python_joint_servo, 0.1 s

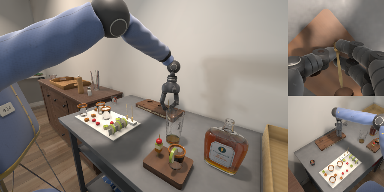R joints 119 2 -134 65 -68 47 -13, 930 -18 55, -8 -3 -100, -95 32 7, 0, tips 0 -9 176, 15 9 178, -15 6 177. Torso joints 447. Base. Camera 529 -701 401, 31 90 -32, 95 -32 1
arm.servo_j([2.082, 0.043, -2.334, 1.142, -1.183, 0.812, -0.225])
arm.gripper.move(0.000)
arm.move_thumb(0.000, -0.009, 0.176)
arm.move_index(0.015, 0.009, 0.178)
arm.move_middle(-0.015, 0.006, 0.177)
torso.move(0.447)
base.move(0.000, 0.000, 0.000)

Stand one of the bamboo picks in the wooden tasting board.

arm.servo_j([2.076, 0.046, -2.332, 1.145, -1.179, 0.804, -0.221])
arm.move_thumb(0.000, -0.008, 0.176)
arm.move_index(0.015, 0.006, 0.177)
